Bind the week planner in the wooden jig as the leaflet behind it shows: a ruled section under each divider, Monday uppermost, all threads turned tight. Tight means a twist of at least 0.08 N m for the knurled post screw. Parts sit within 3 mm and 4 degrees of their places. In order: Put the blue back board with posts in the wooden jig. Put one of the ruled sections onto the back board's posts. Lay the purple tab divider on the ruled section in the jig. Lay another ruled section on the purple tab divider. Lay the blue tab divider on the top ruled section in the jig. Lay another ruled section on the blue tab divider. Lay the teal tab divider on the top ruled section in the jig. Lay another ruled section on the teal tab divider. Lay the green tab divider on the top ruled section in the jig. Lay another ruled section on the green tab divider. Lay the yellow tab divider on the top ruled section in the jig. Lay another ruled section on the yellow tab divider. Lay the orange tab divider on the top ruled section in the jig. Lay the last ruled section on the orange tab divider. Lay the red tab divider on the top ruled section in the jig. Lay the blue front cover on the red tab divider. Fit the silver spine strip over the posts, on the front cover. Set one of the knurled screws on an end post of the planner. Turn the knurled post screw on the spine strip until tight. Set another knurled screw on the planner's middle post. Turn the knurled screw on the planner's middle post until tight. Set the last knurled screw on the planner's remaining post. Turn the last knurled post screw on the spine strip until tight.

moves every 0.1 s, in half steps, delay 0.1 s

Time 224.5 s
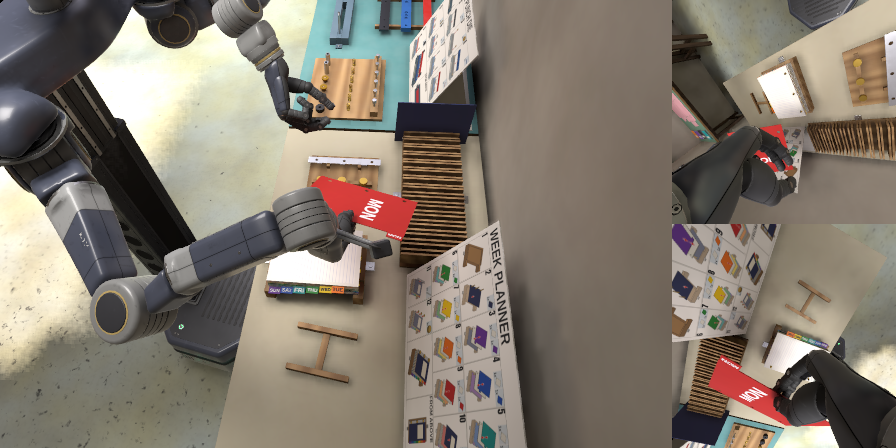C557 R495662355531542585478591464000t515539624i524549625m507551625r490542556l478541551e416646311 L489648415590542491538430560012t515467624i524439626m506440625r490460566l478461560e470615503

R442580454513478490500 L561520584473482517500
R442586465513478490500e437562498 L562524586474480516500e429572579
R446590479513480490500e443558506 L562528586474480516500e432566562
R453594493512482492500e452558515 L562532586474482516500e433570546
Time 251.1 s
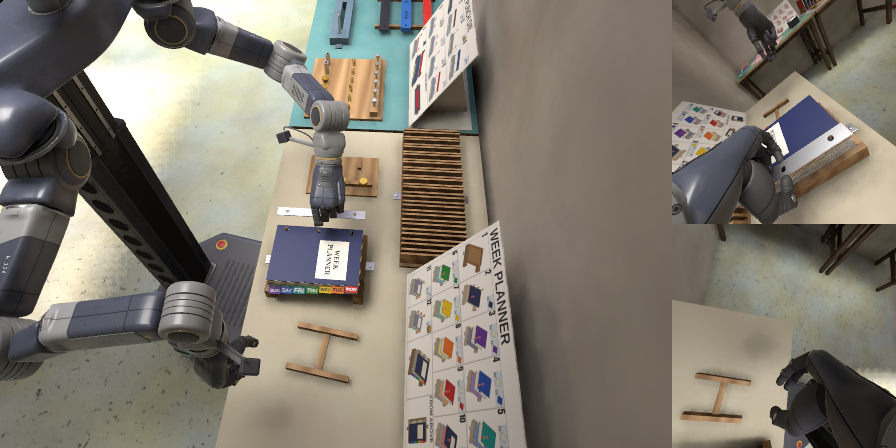C557 R449693307534582546451557434029t514525624i523568626m507569625r490540566l478539559e368649298 L481711391499600495511506599008t518470607i518438608m506456567r490459559l478460554e458675491

L488532459
R499498503 L493526479
L497514495
L499506503
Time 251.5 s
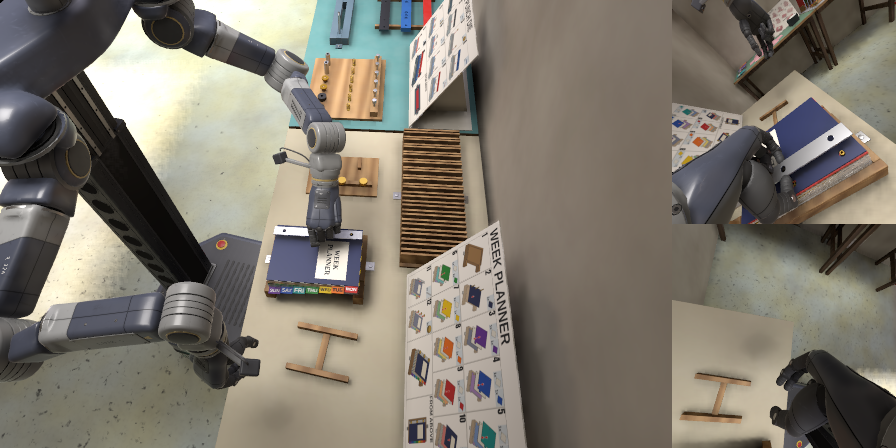C557 R449693307534582546451557434029t514525624i523568626m507569625r490540566l478539559e368649298 L479717383499600494510506599008t518470607i518438608m506456567r490459559l478460554e459676484

hold
hold
hold
L499498503500502500500
hold
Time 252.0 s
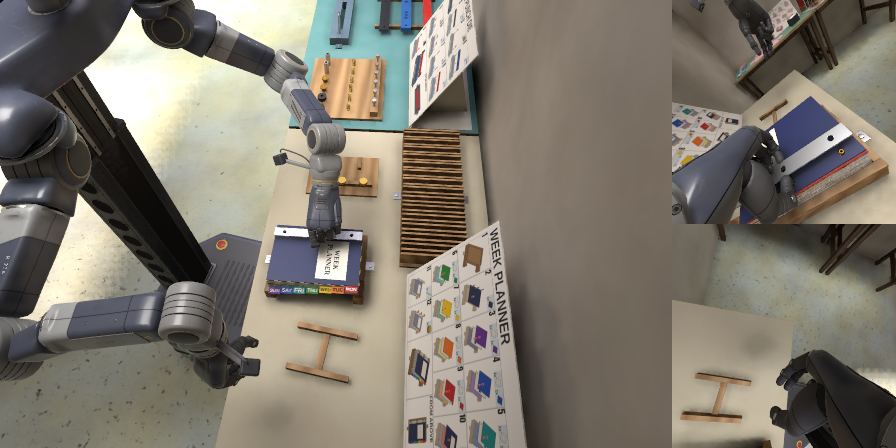C557 R449693307534582546451557434029t514525624i523568626m507569625r490540566l478539559e368649298 L479717383499600494511506599008t518470607i518438608m506456567r490459559l478460554e458677484

hold
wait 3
R500498504
hold
hold
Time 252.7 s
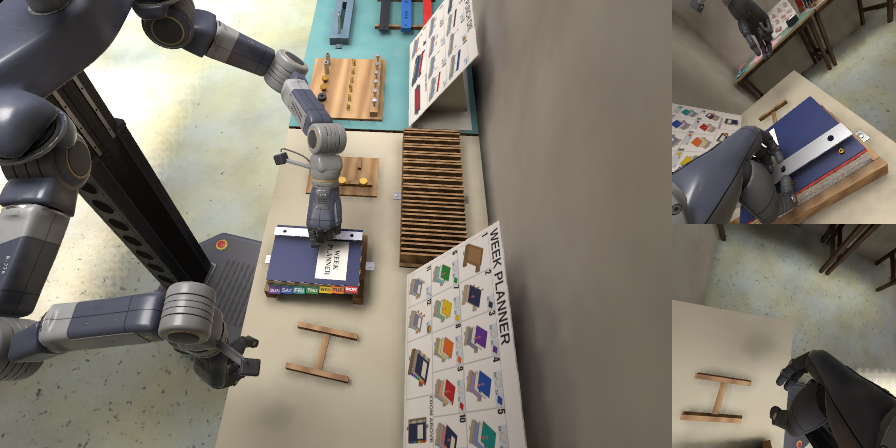C557 R449693307534582546451557434029t514525624i523568626m507569625r490540566l478539559e368649298 L479717383499600494511506599008t518470607i518438608m506456567r490459559l478460554e459677483

hold
R497498503 L499498507
L499500512501498502500
L499502516
L499502518501500502500e501496511
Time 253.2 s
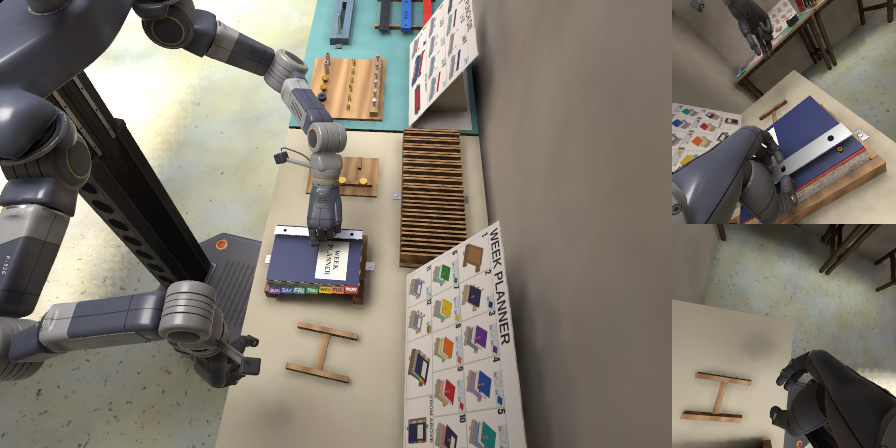C557 R449693307534582546451557434029t514525624i523568626m507569625r490540566l478539559e368650298 L479717384498600495511506599008t518470607i518438608m506456567r490459559l478460554e458677484

L499504516503500501500
L501506513
L499506507
L500506504t500499499i500503499
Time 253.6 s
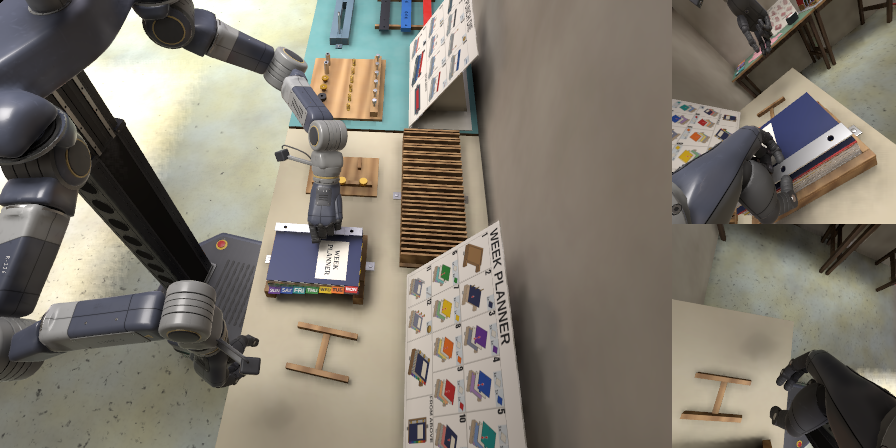C557 R449693307534582546451557434029t514525624i523568626m507569625r490540566l478539559e368650298 L479718387498600496510504599008t518470607i518438608m506456567r490459559l478460554e458677486

Li500501500
Lt500501500i500499500
Lt500503500i500498499
Lt500504500i500497499
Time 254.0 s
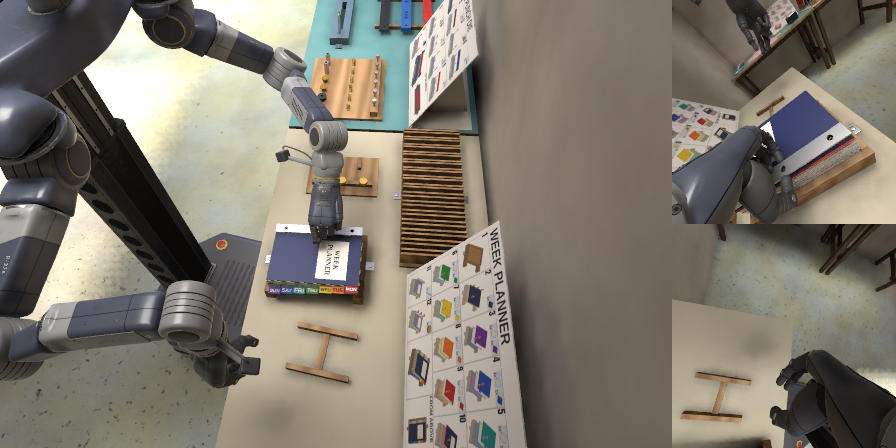C557 R449693307534582546451557434029t514525624i523568626m507569625r490540566l478539559e368650298 L479719387498600496510504599009t518471607i518437608m506456567r490459559l478460554e458677486

Lt500505501i500496500
Lt499504500i499494500m500500503r500500502l500500502
Lt499502500i499496500m500500505l500500503
Lm500500506
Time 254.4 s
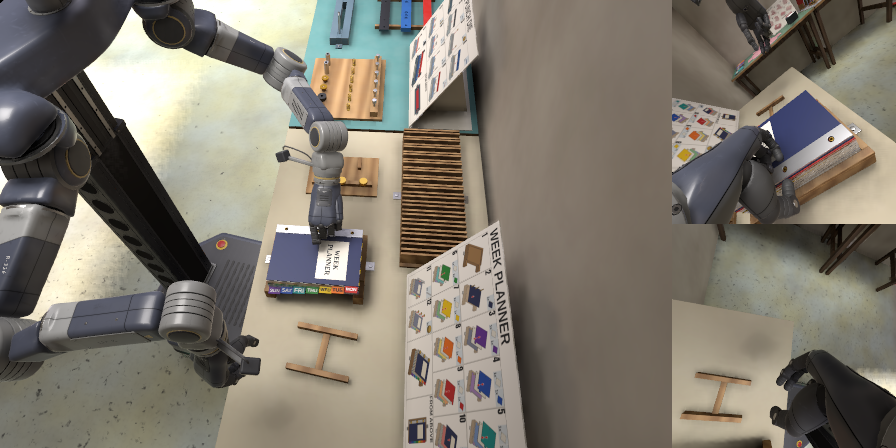C557 R449693307534582546451557434029t514525624i523568626m507569625r490540566l478539559e368650298 L479719387498600496510504599017t517476607i518432608m506457567r490459560l478460554e458677486

Lr500500502
Lm500500503r500500502l500500502
Lr500500502
Lr500500502
Lr500500502
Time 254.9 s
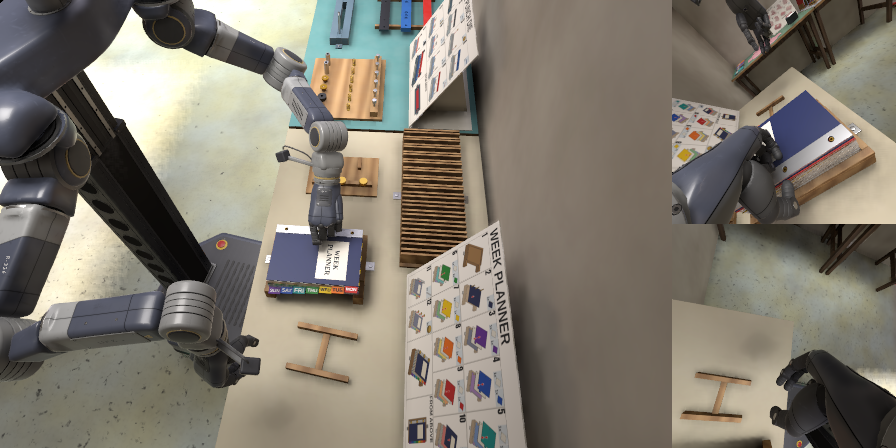C557 R449693307534582546451557434029t514525624i523568626m507569625r490540566l478539559e368650298 L479719387498600496510504599018t517477607i517430608m506457574r490459564l478460558e458677486

Ll501501501
L497498503
L497494503r500501501
L500482504
L505470511500502500500
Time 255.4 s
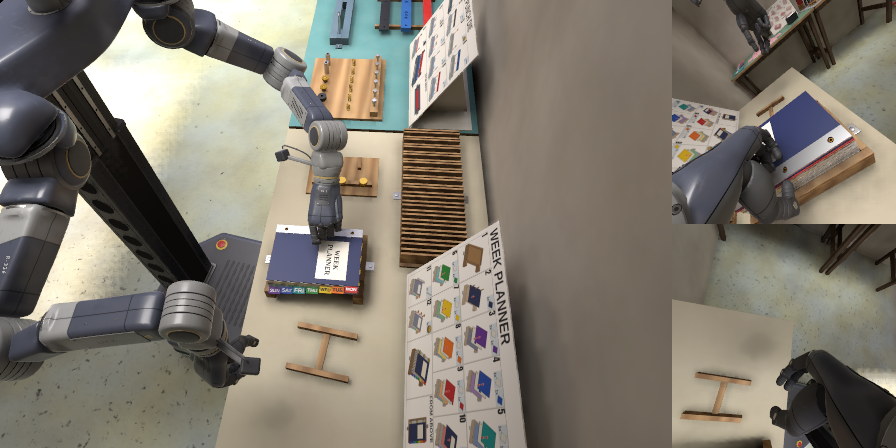C557 R449693307534582546451557434029t514525624i523568626m507569625r490540566l478539559e368650298 L479719387498600496510504599018t517477607i517430608m506457574r490460566l479461559e458677486

L519460537500510500500
L536456565502518499500
L548468586502522499500
L552484595502526499500e507474534
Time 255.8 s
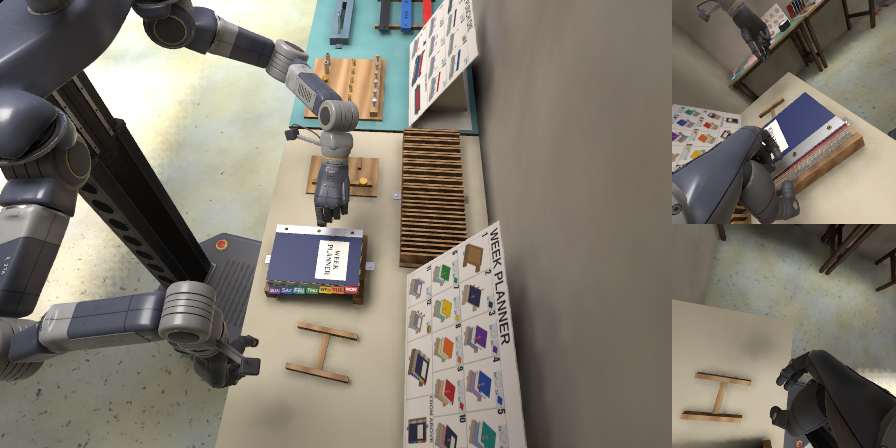C557 R449693307534582546451558434029t514525624i523568626m507569625r490540566l478539559e368650298 L485710397498600497519503598018t517477607i517430608m506457574r490460566l479461559e459674490

L553498597502528499500e507474530
L555508596504526498500e506478523
L552520593504526498500e507482515
L550530589502526499500e508484507
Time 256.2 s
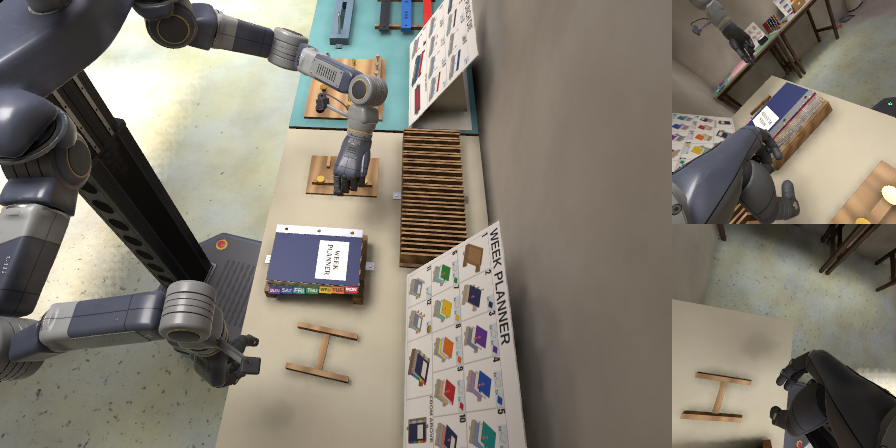C557 R449693307534582546451557434029t514525624i523568626m507569625r490540566l478539559e368650298 L497711417499600498538502592018t517477607i517430608m506457574r490460566l479461559e460669497

L547546584502524499500e508488498
L541560574503520497500e509492491
L527564549503514497500
L513558529502508499500
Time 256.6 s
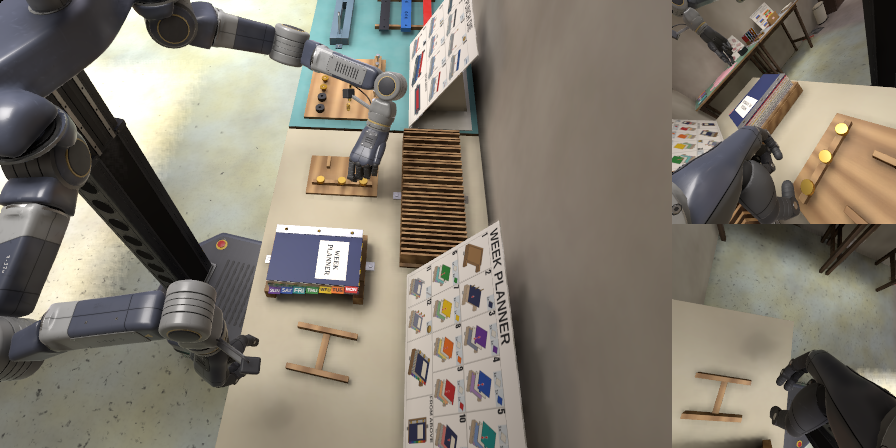C557 R449693307534582546451557434029t514525624i523568626m507569625r490540566l478539559e368649298 L507722434500600500553501585018t517477607i517430608m506457574r490460566l479461559e461667498

L503536512
hold
hold
hold
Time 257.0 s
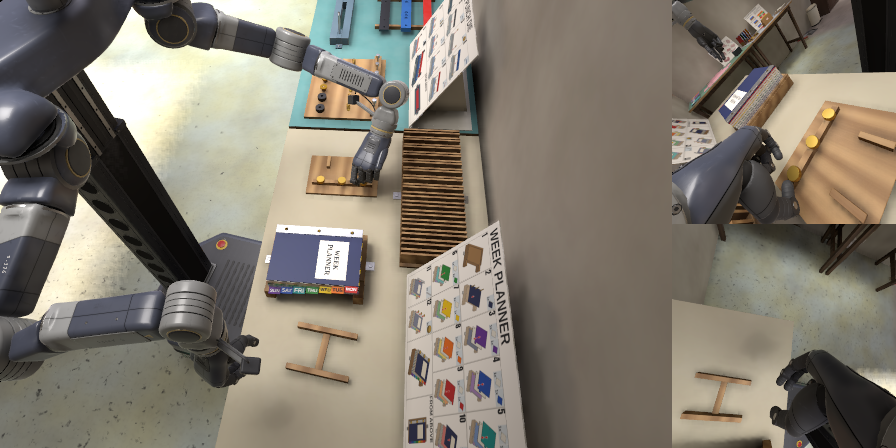C557 R449693307534582546451557434029t514525624i523568626m507569625r490540566l478539559e368649298 L508728436499600500555500584018t517477607i517430608m506457574r490460566l479461559e461668495

L499498503
hold
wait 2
L498510501
L498522501
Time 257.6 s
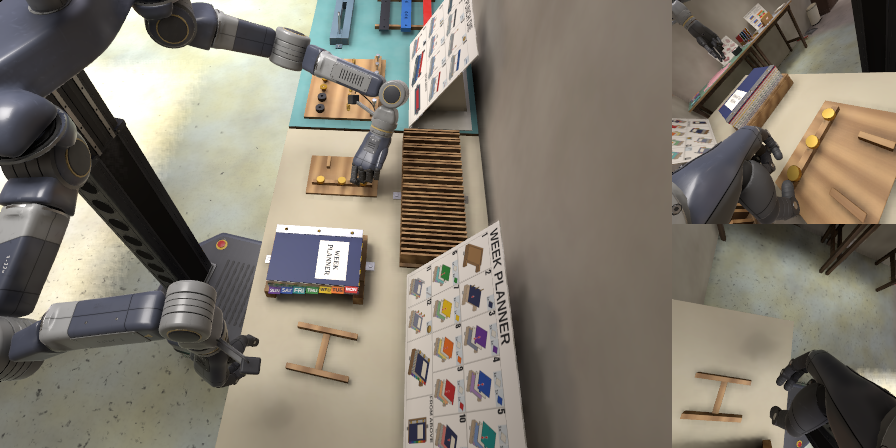C557 R449693307534582546451557434029t514525624i523568626m507569625r490540566l478539559e368649298 L508728436500600500555500584018t517477607i517430608m506457574r490460566l479461559e461668496

L498530501
L497532499t501495500i501504500
L496524500i501505500
L496514502i501505500
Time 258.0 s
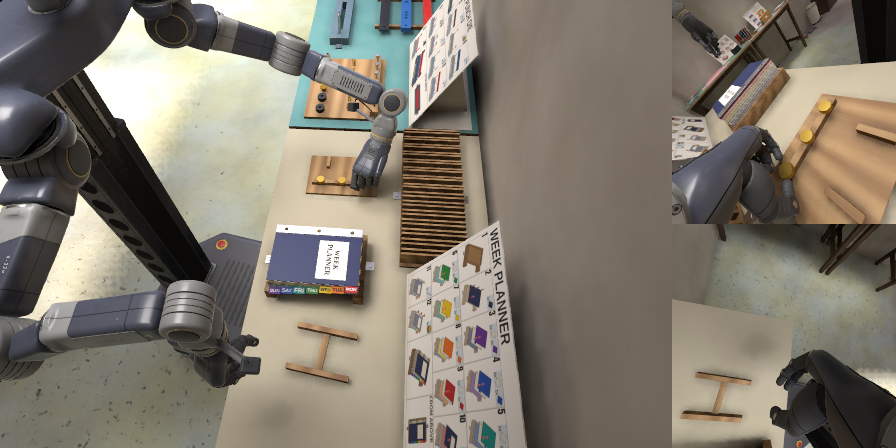C557 R449693307534582546451557434029t514525624i523568626m507569625r490540566l478539559e368649298 L508735436499600500555500584015t517474607i517432608m506457574r490460566l479461559e461670493

Lt500498499i500505500
Li500505500
Lt500502500i500501500
L501492502t500498499i501503498m500500499r500500499l500500499
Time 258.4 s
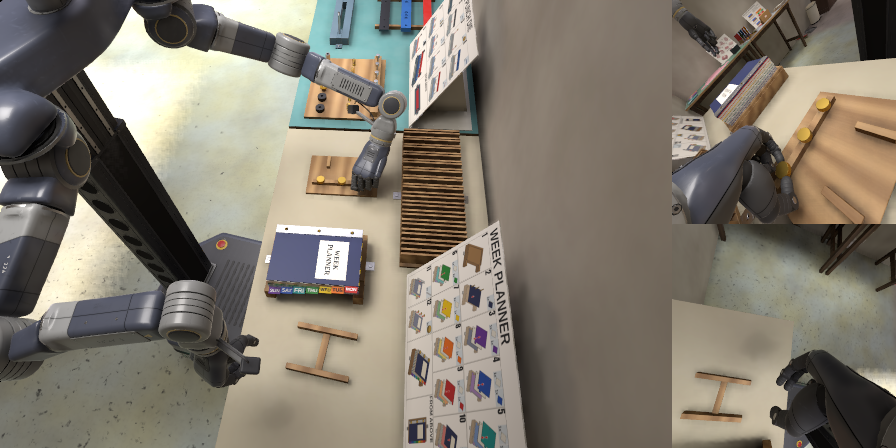C557 R449693307534582546451557434029t514525624i523568626m507569625r490540566l478539559e368649298 L508736436500600500555500584010t517472606i518437608m506457574r490460566l479461559e461670493

L500476500t500493497i501507496m500500497r500500497l500500497
L497456495t501490496i502509495l501500497
L494434478m500500497r500500497e513478509
L492418459t501490497i502511496m500500497r500500497l501499498e521470502
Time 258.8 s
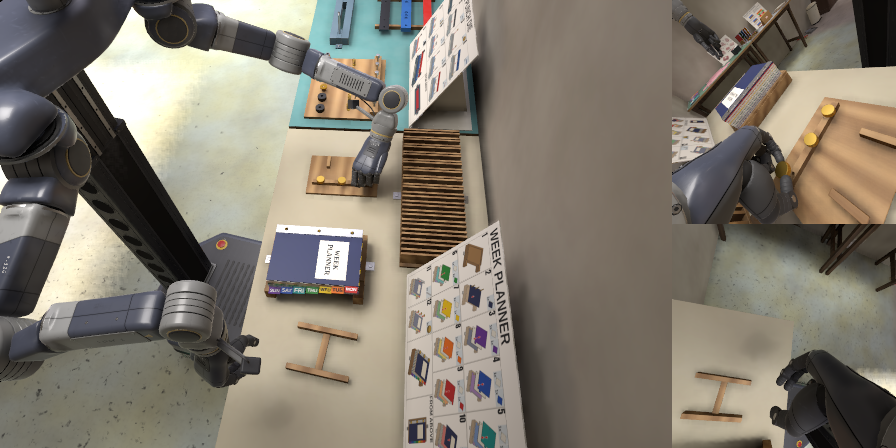C557 R449693307534582546451557434029t514525624i523568626m507569625r490540566l478539559e368649298 L508730435500600500555500584008t517470605i518438607m506457571r490460563l479461557e461669494

L489418437m500500497l501500498
L485430419i501511495m500500497r500500497l500500498
L484444408m500500497l500500498
L486454403t501492496m500500497r500499497l500500498
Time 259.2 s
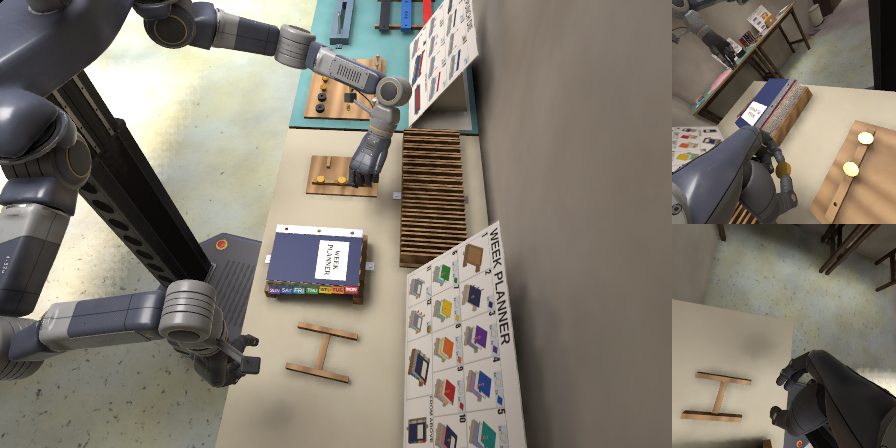C557 R449693307534582546451557434029t514525624i523568626m507569625r490540566l478539559e368649298 L506713420500600500555500584007t517470606i518438608m506457568r490460560l479460554e466664492

L484466399t501493497i502510495m500500497l500499498e527474435
L484476397i502509495r500499498e523474430
L484492397m500499498r500499499l500499499e516482420
L485508406t500494497l500499499e507490420
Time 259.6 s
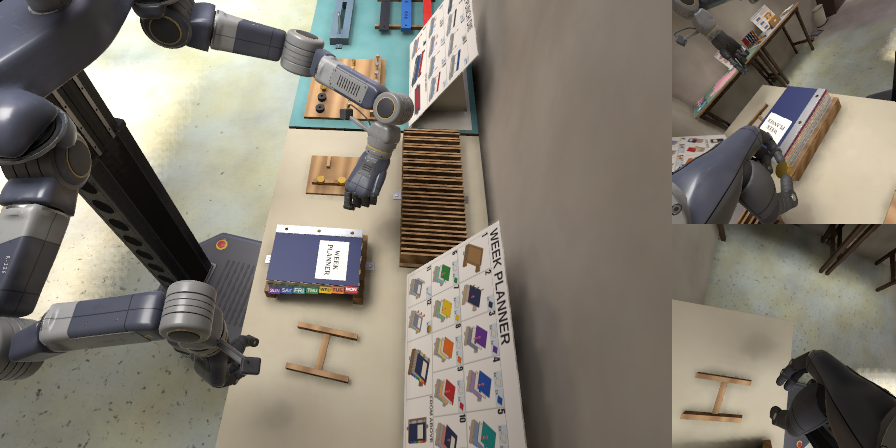C557 R449693307534582546451557434029t514525624i523568626m507569625r490540566l478539559e368649298 L503707398499600501555500584007t518470606i518438608m506456564r490459557l478459552e471659478

L490524434m500499499r500499499
L493532466i501509496r499499499
L497524488r499499499
Lr500498499
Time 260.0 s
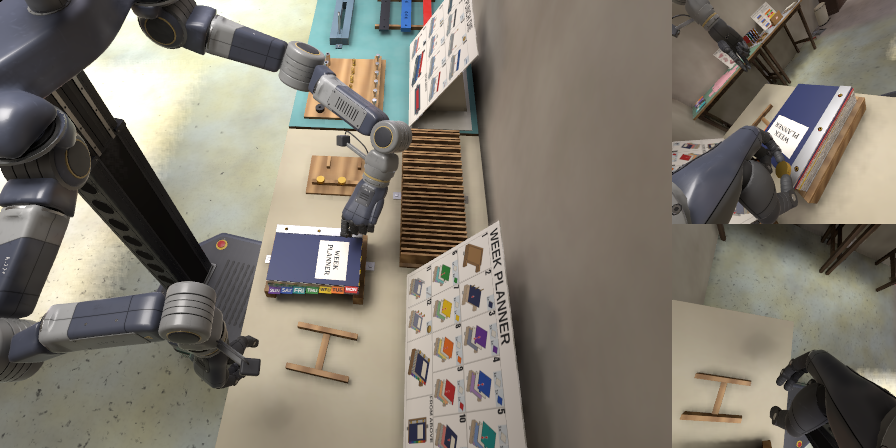C557 R449693307534582546451557434029t514525624i523568626m507569625r490540566l478539559e368649298 L501713385499600501555500584008t518470606i518438608m506455563r490458556l478458551e471658465

L499500503
hold
hold
hold
hold
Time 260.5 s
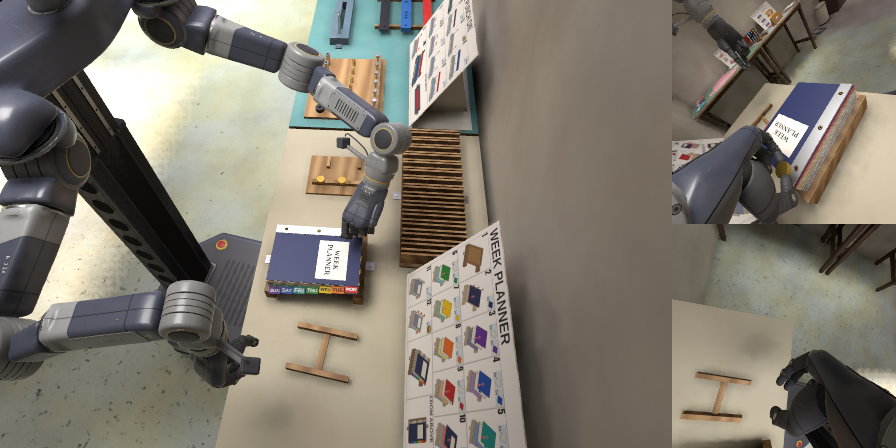C557 R449693307534582546451557434029t514525624i523568626m507569625r490540566l478539559e368649298 L501713384500600500555500584008t518470606i518438608m506455563r490457556l478458551e471659464

hold
Lt500495498
hold
L498498505
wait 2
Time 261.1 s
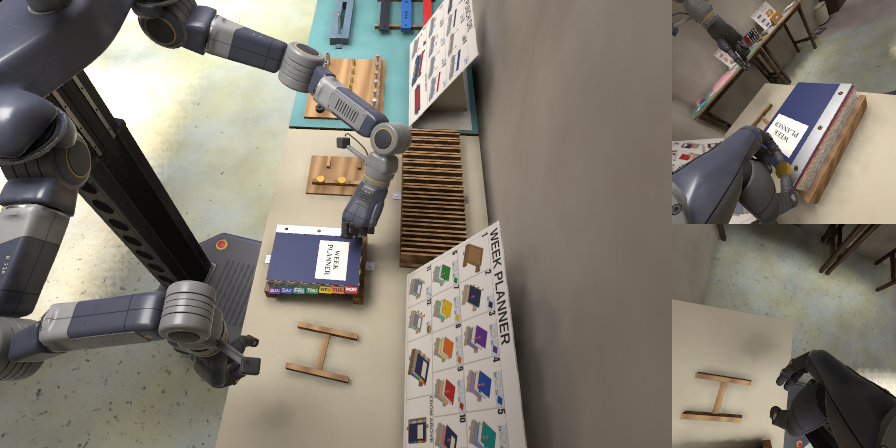C557 R449693307534582546451557434029t514525624i523568626m507569625r490540566l478539559e368649298 L501713385500600500555500584008t518470607i518438608m506455563r490457556l478458551e471659464

hold
L492506502
L486514502
L486516502
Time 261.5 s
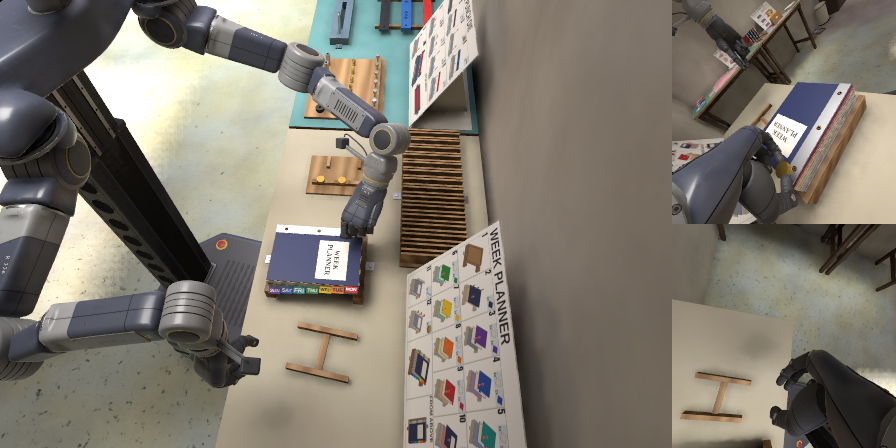C557 R449693307534582546451557434029t514525624i523568626m507569625r490540566l478539559e368649298 L500714385500600500555500584008t518470607i518438608m506455563r490457556l478458551e471659465

L490512502
L493510503
L496510502
L499508503
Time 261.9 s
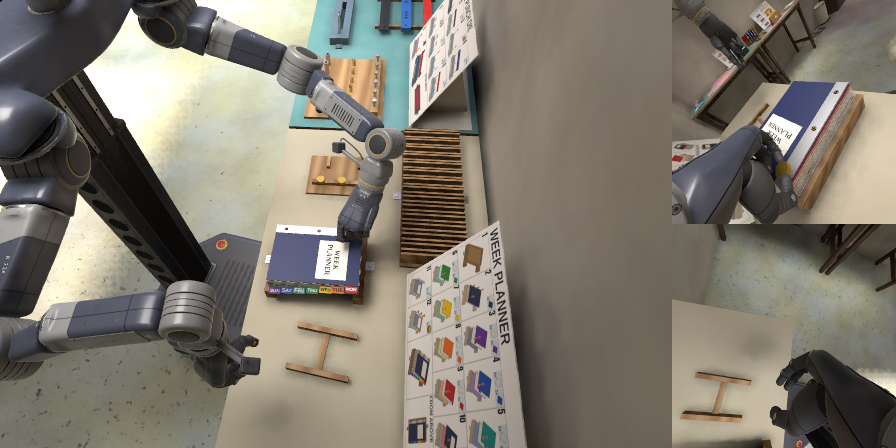C557 R449693307534582546451557434029t514525624i523568626m507569625r490540566l478539559e368649298 L498717385500600500555500584008t518470607i518438608m506455563r490457556l478458551e470662465

L499504503
hold
hold
L499502503500534500500
L498502501500568500500t500495498i501508496
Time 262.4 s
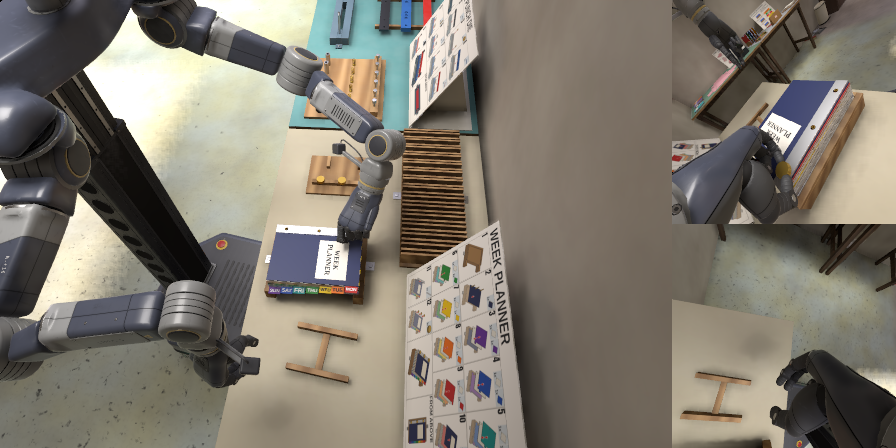C557 R449693307534582546451557434029t514525624i523568626m507569625r490540566l478539559e368649298 L498718385500600500555500584008t518470607i518438608m506455563r490457556l478458551e470662465

L496500502500558500500t500498499i501504498
Lt500501500i500500501
L498500505500482500500t500502500i500498500
L498500505502446499500t499503501i499497500e502530576
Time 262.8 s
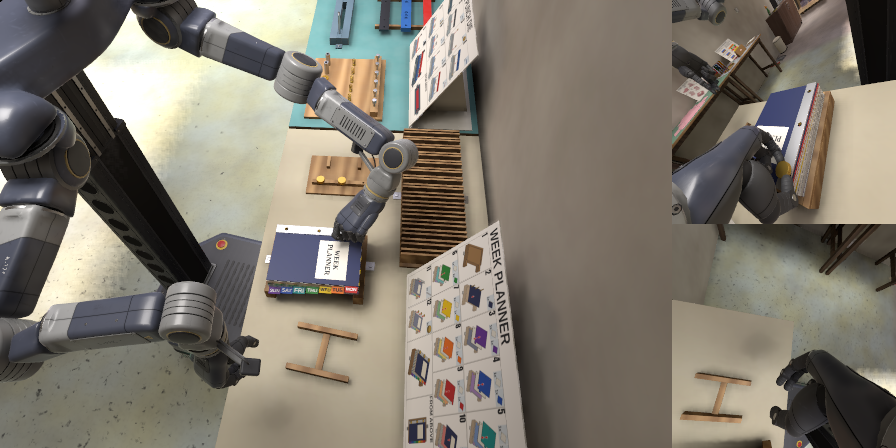C557 R449693307534582546451558435029t514525624i523568626m507569625r490540566l478539559e368649298 L498718385499600500580500560009t518471607i518437608m506455563r490457556l478458551e470656452

L498500505500424500500t499504501i499496500
L498500505499410498500t499502500
L498498505499402498500i500498500m500501503r500501502l500501501
L495496503498402501500m500501505e464550565
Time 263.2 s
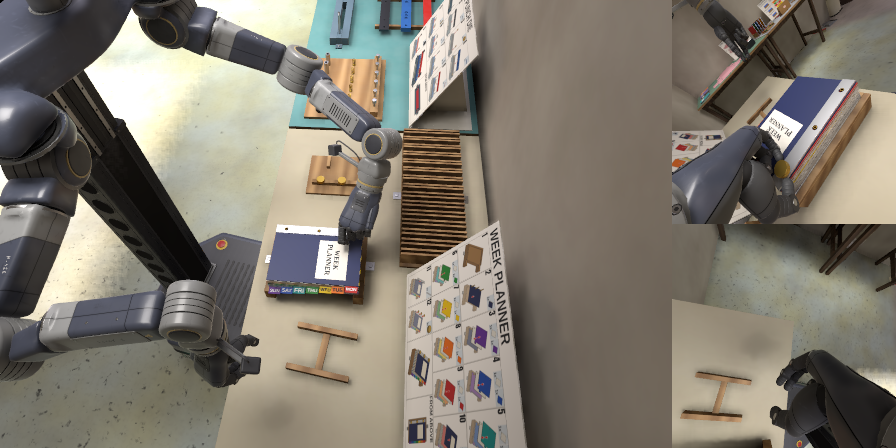C557 R449693307534582546451557434029t514525624i523568626m507569625r490540566l478539559e368649298 L499719385500600501540499592015t517475607i517433608m506455563r490457556l478458551e469664471

L496496500496404502500m500500506r500502506l501502505e452560535
L498498501497406499500m500500506r500501504l501501504
L499498503499410498500m500500506r500503504
L497498503500408500500r500502504l500500502
